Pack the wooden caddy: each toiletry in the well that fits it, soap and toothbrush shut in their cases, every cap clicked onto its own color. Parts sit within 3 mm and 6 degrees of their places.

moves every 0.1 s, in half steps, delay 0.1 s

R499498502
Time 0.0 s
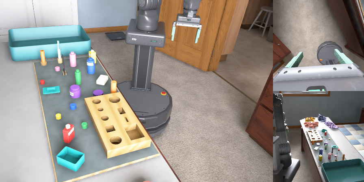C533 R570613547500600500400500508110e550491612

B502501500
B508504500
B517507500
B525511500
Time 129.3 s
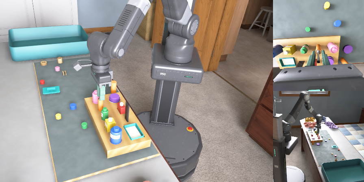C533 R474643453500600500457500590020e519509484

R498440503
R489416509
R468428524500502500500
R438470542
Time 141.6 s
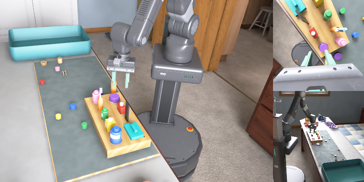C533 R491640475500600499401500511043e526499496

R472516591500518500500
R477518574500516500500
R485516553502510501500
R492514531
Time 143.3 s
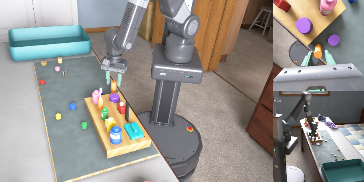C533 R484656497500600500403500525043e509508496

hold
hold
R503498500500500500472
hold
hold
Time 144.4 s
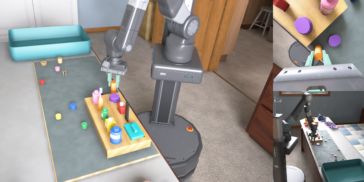C533 R484657497500600500403500525026e508509496

R500444500
R500416493500504500500
R498402479500508500500
R493404458497510500500
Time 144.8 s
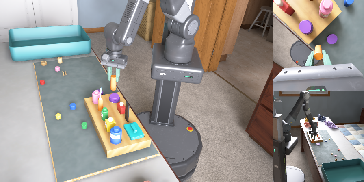C533 R484643496500600500404500527026e521497505

R486414436494510501500
R482430418493510503500
R480444407492510504500
R479452402492510504500
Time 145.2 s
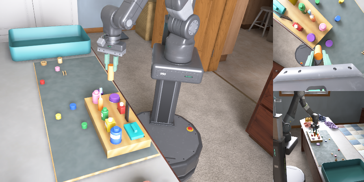C533 R481627483499600497406500534026e529492508

R479456402493508503500
R483464414494506501500
R487474429494506501500
R492484453
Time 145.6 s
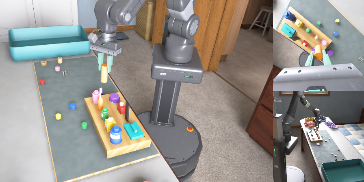C533 R476617461496600492409500540026e532494503

R495494472
R498502486
R499506494
R501510498
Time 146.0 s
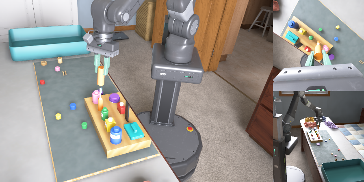C533 R475617455496600491409500541026e531495501

R503516502
R503524502
R502532501
R502544501
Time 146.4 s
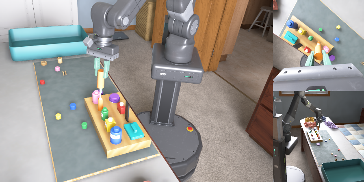C533 R475621454496600491409500541026e529497498

R500548500
R500530500
R502508501
hold
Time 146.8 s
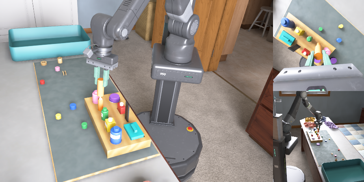C533 R474629454496600491409500541026e526500494

hold
hold
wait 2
R502506504
R504514505502500501500
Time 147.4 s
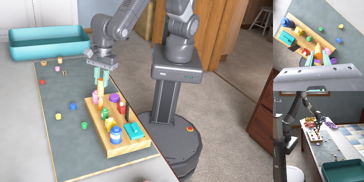C533 R474630454496600491409500541026e526500494

R504516505
R503512502
R503508502
R502506501
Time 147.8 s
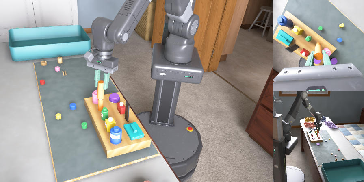C533 R475633455496600492409499541026e525501492

hold
R500500497
R500500497504500498500
R501502498508500496500
